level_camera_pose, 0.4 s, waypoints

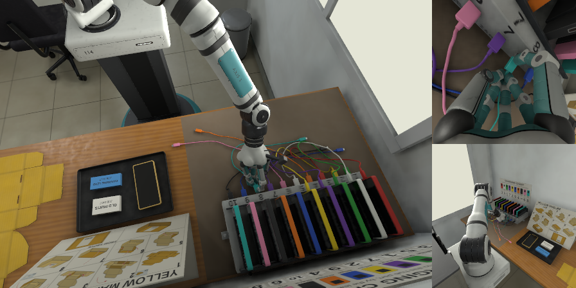R 112 758 178, 3 77 -63, -100 1 -3, 0, tips 0 -9 147, 40 -15 146, 6 0 149, -1 9 151, -6 -1 150. Base. Camera 1599, -2 92 39, 100 2 0
R528690294503577437400501497000t500500500i500500500m500500500r500500500l500500500 B500500500

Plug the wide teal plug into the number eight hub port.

R528690295503578437400501497002t500511494i491504498m487490491r508481490l518504491
